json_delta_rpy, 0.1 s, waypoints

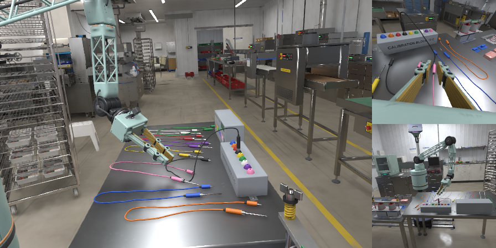R 403 -505 84, -48 -69 -53, -82 58 -1, 23. Base. Camera -520 -577 473, 96 -1 -27, -3 -100 -6

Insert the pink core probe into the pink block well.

{"arm": {"position": {"x": -1.8, "y": 6.1, "z": -16.0}, "rotation": {"roll": -1.0, "pitch": 1.4, "yaw": 0.2}}, "base": {"forward": -0.5, "left": 0.0, "turn_left": 0.0}}
